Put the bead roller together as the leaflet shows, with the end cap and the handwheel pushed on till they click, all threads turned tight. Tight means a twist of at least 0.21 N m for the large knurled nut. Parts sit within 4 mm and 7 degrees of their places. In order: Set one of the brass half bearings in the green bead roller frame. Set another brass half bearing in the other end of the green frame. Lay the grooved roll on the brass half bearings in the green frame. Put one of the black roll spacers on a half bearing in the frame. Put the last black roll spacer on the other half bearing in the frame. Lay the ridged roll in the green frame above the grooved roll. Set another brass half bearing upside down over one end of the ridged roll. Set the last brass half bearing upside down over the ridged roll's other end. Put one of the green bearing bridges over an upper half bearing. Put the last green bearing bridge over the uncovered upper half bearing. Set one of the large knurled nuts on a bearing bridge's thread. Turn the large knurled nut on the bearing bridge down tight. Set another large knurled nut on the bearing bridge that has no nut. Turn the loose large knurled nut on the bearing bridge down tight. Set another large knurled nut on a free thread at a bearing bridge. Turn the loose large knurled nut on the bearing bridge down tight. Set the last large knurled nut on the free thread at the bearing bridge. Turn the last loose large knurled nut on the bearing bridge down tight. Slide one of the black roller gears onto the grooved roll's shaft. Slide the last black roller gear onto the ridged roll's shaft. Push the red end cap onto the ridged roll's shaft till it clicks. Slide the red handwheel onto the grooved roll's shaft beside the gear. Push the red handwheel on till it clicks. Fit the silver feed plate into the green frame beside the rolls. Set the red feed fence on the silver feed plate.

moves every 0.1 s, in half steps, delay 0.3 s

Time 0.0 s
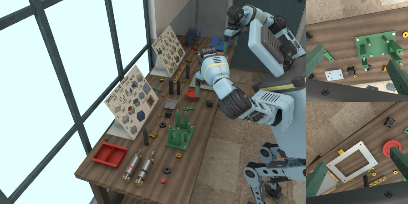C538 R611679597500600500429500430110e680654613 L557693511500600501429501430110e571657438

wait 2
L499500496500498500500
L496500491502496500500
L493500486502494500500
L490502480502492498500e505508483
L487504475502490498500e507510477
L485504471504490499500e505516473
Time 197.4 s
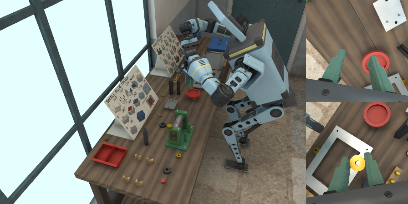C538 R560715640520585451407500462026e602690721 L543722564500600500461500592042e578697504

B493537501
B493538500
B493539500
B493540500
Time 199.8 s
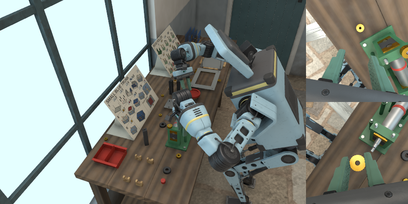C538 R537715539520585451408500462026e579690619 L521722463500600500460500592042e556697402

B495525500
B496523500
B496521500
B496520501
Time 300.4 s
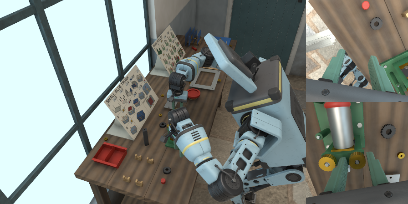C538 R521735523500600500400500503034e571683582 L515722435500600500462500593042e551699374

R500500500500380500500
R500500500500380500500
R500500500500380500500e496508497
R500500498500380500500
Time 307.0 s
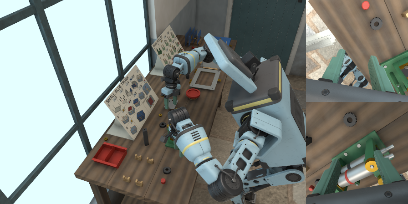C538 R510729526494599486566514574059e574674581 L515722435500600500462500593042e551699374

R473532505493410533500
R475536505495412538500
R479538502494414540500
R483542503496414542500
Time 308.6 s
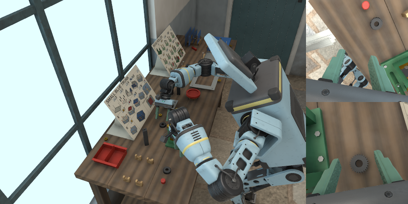C538 R497756528479585451408499538059e574710597 L515722435500600500462500593042e551699374

R500542500
R500536498
R500530498
R500518500
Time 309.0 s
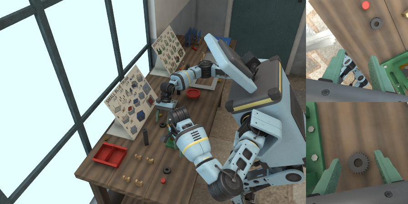C538 R498765528479585451408500538059e574714597 L515722435500600500462500593042e551699374

hold
hold
R502500500500500498467
hold
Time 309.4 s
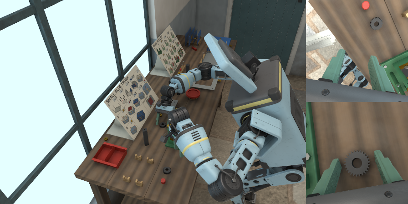C538 R498769528479585451408500538059e574716596 L515722435500600500462500593042e551699374

hold
hold
hold
hold
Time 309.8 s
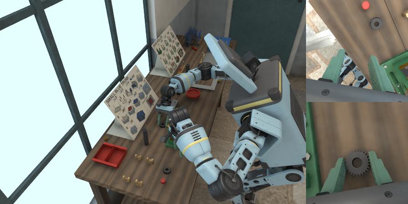C538 R498769528480585451408500538038e574716596 L515722435500600500462500593042e551699374

R500470500497510495500e503478507
R502442500492522490500e500462510
R509428504482546476500
R521438508471568462500
R526446511466576454500
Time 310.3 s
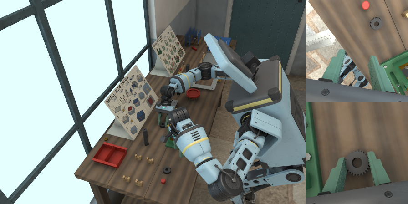C538 R498767528480585451409502541037e574715596 L515722435500600500462500593042e551699374

R530458512465576450500
R532466513464576448500
R534470513462576445500
R534476513462574444500e535480542
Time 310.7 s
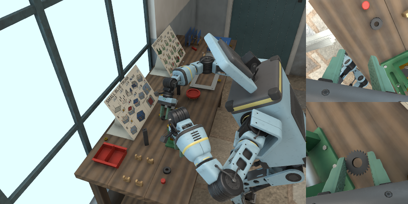C538 R502752529476580444445536575037e579707606 L515722435500600500462500593042e551699374

R534478515462570444500
R534480515461570441500
R536482515459568439500
R538482516459566439500
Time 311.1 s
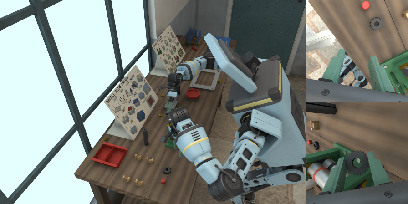C538 R509747532474574438503565576037e584704613 L515722435500600500462500593042e551699374

R540484516460564437500
R542484516458560434500
R543486519458558434500
R549490522456558432500e552484535
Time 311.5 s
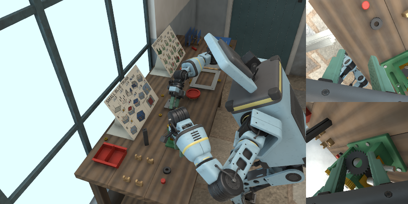C538 R518742536471565430570564531037e595701623 L515722435500600500462500593042e551699374

R554496525458554434500
R556524525469538451500
R551552522482522470500
R527568505491510484500
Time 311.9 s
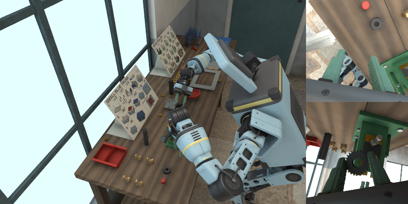C538 R526740539469558425594530484037e603698628 L515722435500600500462500593042e551699374

R503566486
R490544469
R485516464
R489500475
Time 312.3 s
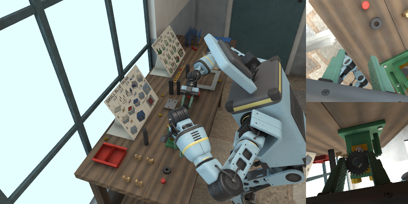C538 R536751543468553422592500462037e610704633 L516721435500600500462500593042e551699374

R496498489
hold
hold
hold
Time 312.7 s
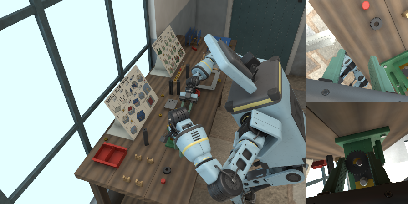C538 R533755537468554422593500462037e605704630 L515722435500600500462500593042e551699374

hold
R500500500
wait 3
R499500496
R500500492
R500500492
R498500491502498500500
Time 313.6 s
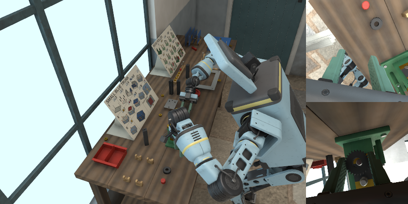C538 R533755536468554422593500462037e605703630 L515722435500600500462500593042e551699374

R496500491
R496500491
R496500489
R496500489
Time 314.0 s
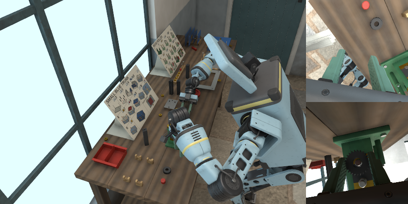C538 R533755534468554422593501463037e603702629 L515722435500600500462500593042e551699374

R496500491
R496500491
R496500489
R496500489
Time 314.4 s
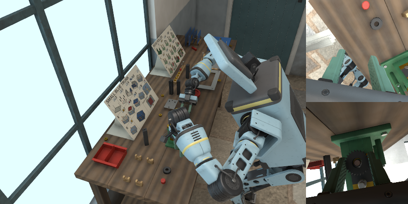C538 R532755532468554422593501463037e601702628 L515722435500600500462500593042e551699374

R496500489
R496498491
R496498489
R495498487
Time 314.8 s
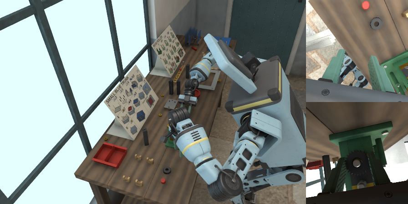C538 R531755530468554422593501463037e599701626 L515722435500600500462500593042e551699374

R496502489
R496502491
R496500489
R496500489
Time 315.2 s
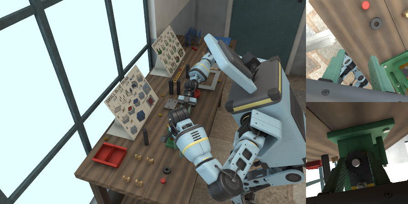C538 R530755528468554422593501463037e597700625 L515722435500600500462500593042e551699374

R496500489
R496500491
R500500500
hold
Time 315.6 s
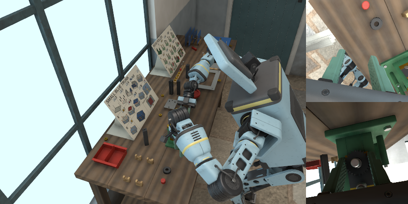C538 R529755526468554422593501463037e595700623 L515722435500600500462500593042e551699374

hold
hold
hold
hold
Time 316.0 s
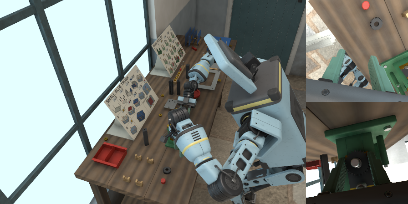C538 R529755526468554422593501463037e595700623 L515722435500600500462500593042e551699374

R500500500500500500515
hold
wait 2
R503498507 L493510503496492499517
R510492522 L480534510486468499500
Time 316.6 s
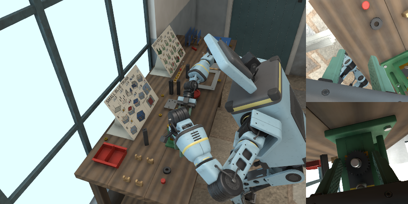C538 R529755526468554422593501463052e595700623 L515722435500600500462500593042e551699374

R517482538502500500500 L468554518475444501500
R522468543508498500500 L464562519466426505500
R531460549516494501500 L462562517461416513500e444494554
R551460571524490503500 L465562513459412520500e447486559
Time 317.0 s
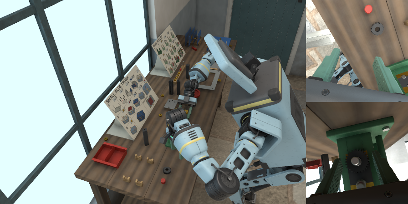C538 R531754529468555422593501463052e597700624 L512726437501600493448506585059e548699376

R565464595530488504500 L467562514458414524500e448480565
R571466604536484503500 L468568516457418530500e451466572
R571470606540480502500 L473570513463430531500e457466573
R572474608543478500500e587490524 L483566505475454524500e470488547
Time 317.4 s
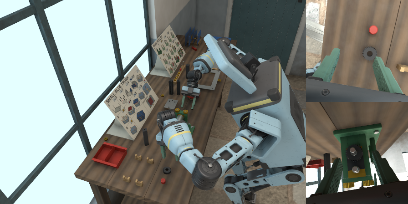C538 R541745545471566431595509469052e613689632 L504742441505593463405515526059e534697391

R572470608545476501500e582502520 L494550501489478512500e484506521
R574470611545474499500e572512516 L500526500
R574468611544472496500e562524515
R573468613544472495500e555526511 L500500500500500500500
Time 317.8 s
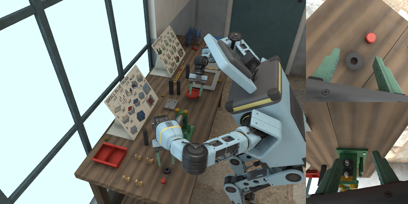C538 R557738568479584450598517488052e633686638 L499755443507585447401500488059e527693402

R573468613542474492500e552518506 L500500500
R571468612538474491500
R570466610535476491500
R569466606531480490500
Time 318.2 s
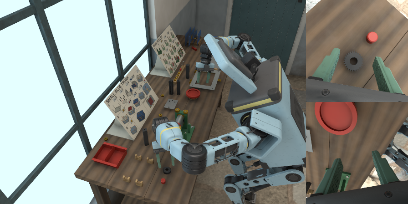C538 R571732589488595473598515510052e643690640 L499756442507585447401500488059e527694402

R563470594524484493500
R547478571516488493500
R530484545509492496500
R512492521505496497500
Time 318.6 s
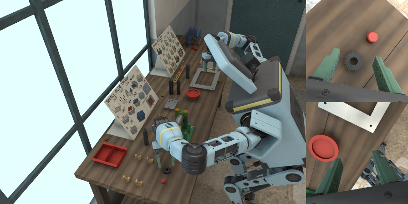C538 R586725612497600494596504528052e655693640 L500756442507585447401500488059e527694402

R503498507
hold
hold
L502516500
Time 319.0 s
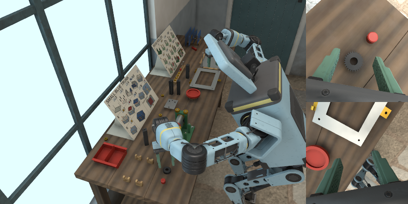C538 R591722620500600500595500533052e660695640 L500756442507585447401500488059e527694402

L502532500
L502540500
L500536500
L500532500
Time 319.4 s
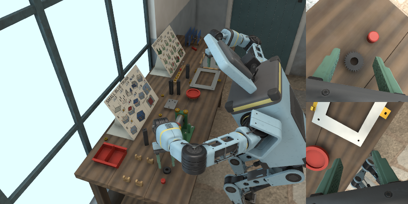C538 R591722620500600500595500533052e660695640 L500760442507585447401500488059e526695403

L500526500
L500514500
hold
hold
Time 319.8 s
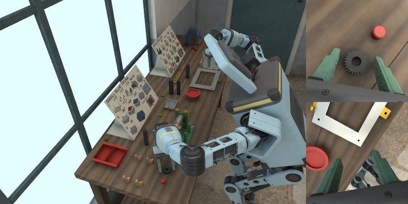C538 R591722620500600500595500533052e660695640 L500767442507585447401500488059e526698403

L500500500500500500467
hold
hold
hold
hold
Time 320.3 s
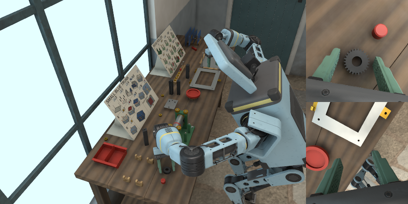C538 R591722620500600500595500533052e660695640 L500767442507585447401500488049e526699403

hold
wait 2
L501468504502500500500e505480497
L506436511506500501500e510468490
L519414536514500503500e510466492
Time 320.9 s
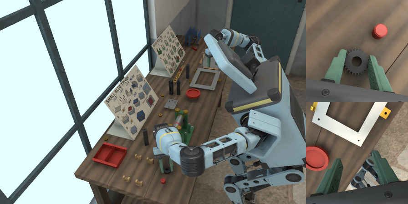C538 R591722620500600500595500533052e660695640 L500767442507585447401500488038e526699403

L536406562522500502500e509464496
L545404580532500504500e508462502
L551412590536498503500e508464502
L553414594538498504500e506460509
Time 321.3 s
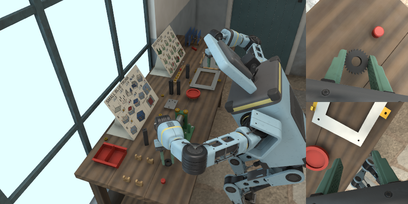C538 R591722620500600500595500533052e660695640 L503753448505589454401499488038e527694402

L554414596538500504500
L555414595536500503500
L550418587532500502500
L539436569522500502500
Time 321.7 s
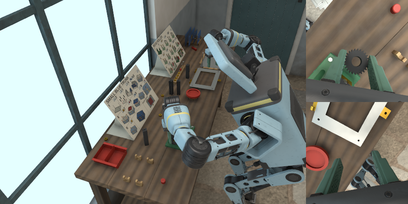C538 R591722620500600500595500533052e660695640 L516731469502598482401499488038e529683404

L527456548514498501500e502470521
L513478525e502482511
L505492507
hold
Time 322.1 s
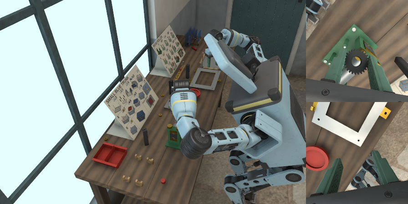C538 R591722620500600500595500533052e660695640 L525718484500600499401500488038e529676409

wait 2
B500498500
B500495500
B500492500
B500489500
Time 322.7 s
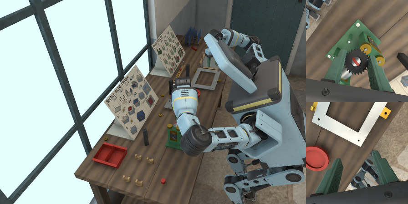C538 R591722620500600500595500533052e660695640 L525717485500600500401500487038e529676409

B500486499
B500482499
B500479500
B500477500
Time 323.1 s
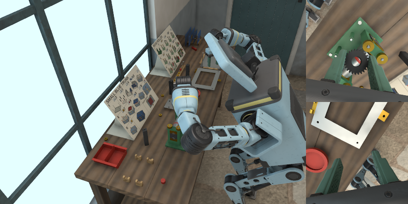C538 R593722624500600500595500533052e662695644 L527717489500600500401500487038e531676414

B501474499
B501472499
B500469500
B500467500
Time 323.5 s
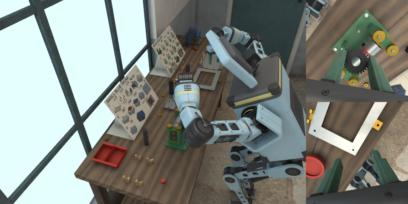C538 R597722632500600500595500532052e666695654 L530717497500600500401500487038e534676423

B500466499
B500465499
B500463499
B501462499
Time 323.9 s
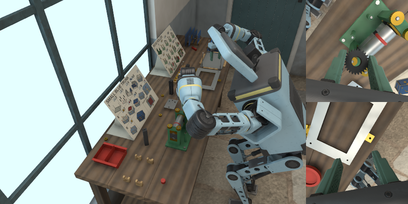C538 R602722645500600500595500532052e672695667 L535717510500600500401500487038e539676436

B501461499
B500460499
B500460499
B500461499
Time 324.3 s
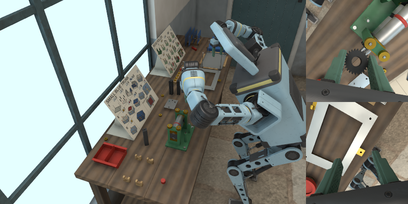C538 R608722658500600500595500532052e677695678 L541717524500600500401500488038e544676448

B500462499
B500462499
B501463499
B501464500
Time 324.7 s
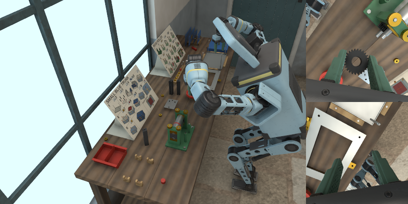C538 R615722674500600500595500532052e684695694 L547717540500600500401500488038e550676464

B500465500
B500467499
B500470499
B500472499
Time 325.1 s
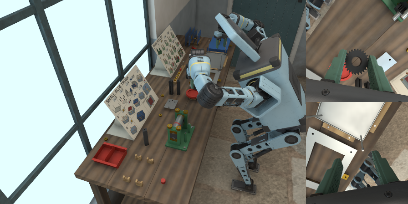C538 R621722690500600500595500531052e690695708 L553717555500600500401500488038e556676479

B500474500
B500476500
B500479499
B501482499
